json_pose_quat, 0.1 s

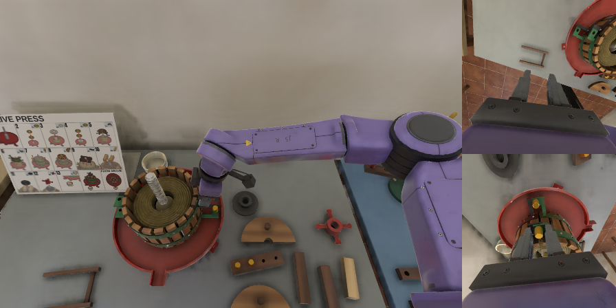R 409 72 204, 0 24 -97, -100 0 0, 27. L 270 459 362, 0 0 -100, 17 -98 0, 35. Base. Head 0 52. Camera 125 1 754, 62 0 -79, 0 -100 0
{"right": {"position": [0.409, 0.072, 0.204], "rotation": [0.086, -0.702, 0.702, 0.083], "gripper": 0.027}, "left": {"position": [0.270, 0.459, 0.362], "rotation": [0.001, -0.996, -0.087, -0.001], "gripper": 0.035}, "base": [0.000, 0.000, 0.000], "head": [0.001, 0.907]}

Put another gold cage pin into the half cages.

{"right": {"position": [0.409, 0.061, 0.226], "rotation": [0.085, -0.711, 0.693, 0.084], "gripper": 0.028}, "left": {"position": [0.282, 0.420, 0.362], "rotation": [0.001, -0.996, -0.087, 0.008], "gripper": 0.040}, "head": [0.002, 0.904]}
